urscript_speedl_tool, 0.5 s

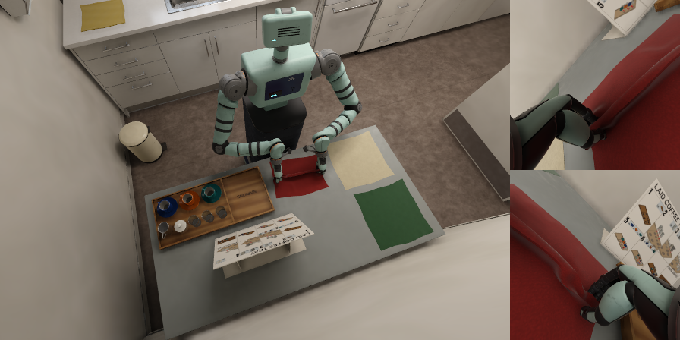R 109 1213 475, 0 100 -1, 6 -1 -100, 16, tips 12 22 104, 18 51 106, 4 51 105. L 337 1214 514, -1 100 0, -30 0 95, 0, tips 13 -33 104, 18 -42 105, 3 -41 105. Base. Camera 2066, -2 92 40, 100 2 0

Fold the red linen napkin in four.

speedl(in_tool([-0.001, -0.013, 0.000, 0.00, 0.00, 0.00]), a=5) # right
rq_move(250) # right
set_thumb([0.000, 0.011, 0.000]) # right
set_index([0.000, -0.015, 0.000]) # right
set_middle([0.000, -0.015, 0.000]) # right
speedl(in_tool([0.000, 0.000, 0.000, 0.00, 0.00, 0.00]), a=5) # left
rq_move(254) # left
set_thumb([0.000, 0.000, 0.000]) # left
set_index([0.000, 0.000, 0.000]) # left
set_middle([0.000, 0.000, 0.000]) # left
set_base([0.000, 0.000, 0.000])
